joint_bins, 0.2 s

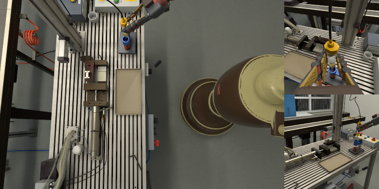R joints 28 9 43 80 78 44 -116, 736 -155 233, 70 40 -59, 50 -86 1, 23. Torso joints 246. Camera 610 251 985, 2 -15 -99, -99 -14 0

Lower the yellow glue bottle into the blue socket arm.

127 130 130 127 131 127 125 0 128
